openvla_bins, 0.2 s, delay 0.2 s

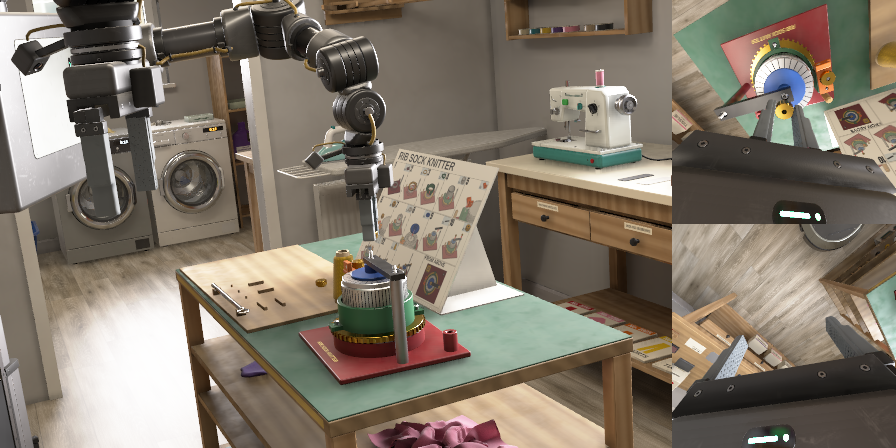R -199 -33 833, 10 97 22, 8 -23 97, 110. L 59 13 1490, 10 97 22, 22 -24 95, 24. Base. Camera 557, -10 -97 -22

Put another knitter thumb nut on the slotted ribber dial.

128 128 128 128 128 128 255 128 128 128 128 128 128 0 128 128 128
